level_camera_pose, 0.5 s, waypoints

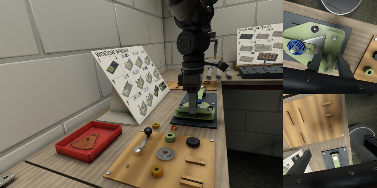R 316 93 850, 0 100 0, 91 0 -42, 100. L 152 215 495, 0 100 1, -41 0 -91, 37. Base. Camera 1126, -3 29 96, 99 11 0
R579523462500600500591500458100 L538554374500600501459500409037 B500500500

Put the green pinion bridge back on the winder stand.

L538555374500600500459500409000
